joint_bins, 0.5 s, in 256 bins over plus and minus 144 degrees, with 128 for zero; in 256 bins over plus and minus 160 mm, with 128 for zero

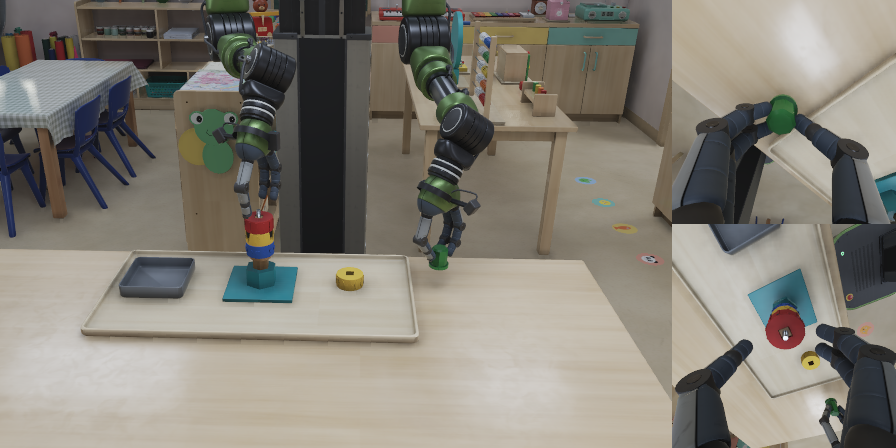R joints -22 8 89 -27 -66 -136, 552 -82 185, 0 0 -100, -95 31 0, 70, tips 0 -44 146, 12 43 147, -12 43 147. L joints 10 7 72 34 -63 110, 528 253 78, -4 5 -100, 67 -74 -7, 20, tips 0 18 145, 12 -21 147, -12 -17 146. Torso joints 812. Base. Camera 1701 101 671, -91 -3 -42, -4 100 1

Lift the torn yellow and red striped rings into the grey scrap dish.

128 128 128 128 128 128 142 128 128 128 128 128 128 128 128 128 128 128 128 128 128 128 11 128 135 133 128 122 131 128 122 131 128 128 128 128
